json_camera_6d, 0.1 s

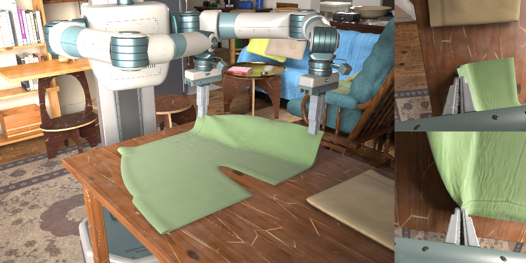R 19 -65 1500, -2 91 41, -81 23 -55, 4. L 342 -6 1223, -1 94 34, -77 22 -60, 2. Base. Camera 567, -3 -93 -37
{"right": {"position": [0.019, -0.065, 1.500], "rotation": [0.593, 0.338, -0.731, -0.805, 0.230, -0.547], "gripper": 0.004}, "left": {"position": [0.342, -0.006, 1.223], "rotation": [0.641, 0.268, -0.719, -0.768, 0.216, -0.604], "gripper": 0.002}, "base": [0.000, 0.000, 0.000]}

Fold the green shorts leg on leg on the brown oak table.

{"right": {"position": [0.004, -0.079, 1.483], "rotation": [0.594, 0.338, -0.730, -0.805, 0.245, -0.541], "gripper": 0.001}, "left": {"position": [0.317, -0.032, 1.194], "rotation": [0.634, 0.270, -0.724, -0.773, 0.221, -0.594], "gripper": 0.001}, "base": [0.000, 0.000, 0.000]}
